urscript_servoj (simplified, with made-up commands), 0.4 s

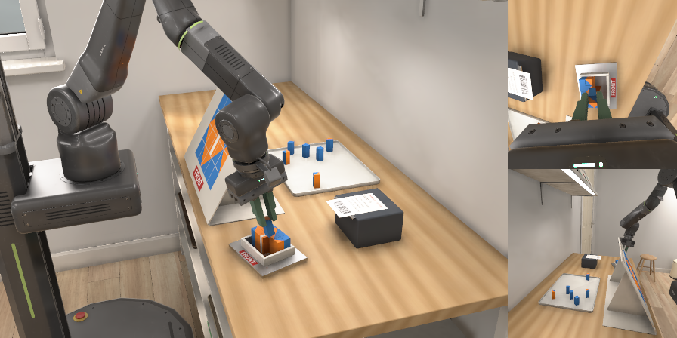R joints 48 46 80 15 50 -164, 411 -423 107, 21 7 -98, -94 -27 -22, 15. Torso joints 478. Base. Camera 163 -1298 650, 23 87 -43, 96 -27 -3
servoj([0.8453, 0.8072, 1.3920, 0.2680, 0.8698, -2.8631])
rq_move(220)
set_torso([0.478])
set_base([0.000, 0.000, 0.0000])

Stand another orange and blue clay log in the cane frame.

servoj([0.8614, 0.8108, 1.3916, 0.2637, 0.8698, -2.8765])
rq_move(226)
set_base([0.000, 0.000, -0.0001])
